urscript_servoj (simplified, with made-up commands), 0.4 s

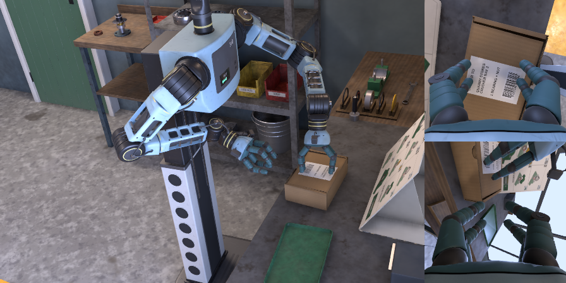R joints -50 20 -45 131 -87 -55 81, 275 -107 136, 90 -11 -42, 42 -6 91, 32, tips 18 -24 131, 19 24 131, -19 24 131, -19 -24 131. L joints 53 25 -81 97 60 -62 75, 421 -41 91, 7 -41 -91, -99 -12 -3, 79, tips 18 48 131, 19 -48 131, -19 -50 131, -19 48 131. Torso joints 842. Base. Camera 762 -1393 1160, -39 74 -55, 91 39 -13
right: servoj([-0.8646, 0.3423, -0.7937, 2.2825, -1.5235, -0.9559, 1.4083])
right: rq_move(181)
right: set_thumb([0.018, -0.024, 0.131])
right: set_index([0.019, 0.024, 0.131])
right: set_middle([-0.019, 0.024, 0.131])
right: set_ring([-0.019, -0.024, 0.131])
left: servoj([0.9211, 0.4330, -1.4127, 1.6873, 1.0540, -1.0897, 1.3148])
left: rq_move(74)
left: set_thumb([0.018, 0.048, 0.131])
left: set_index([0.019, -0.048, 0.131])
left: set_middle([-0.019, -0.050, 0.131])
left: set_ring([-0.019, 0.048, 0.131])
set_torso([0.842])
set_base([0.000, 0.000, 0.0000])

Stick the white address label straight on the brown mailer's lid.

right: set_middle([-0.019, 0.024, 0.132])
left: servoj([0.9447, 0.5055, -1.3788, 1.7769, 1.0964, -1.1334, 1.3158])
left: set_thumb([0.019, 0.048, 0.131])
left: set_middle([-0.019, -0.047, 0.131])
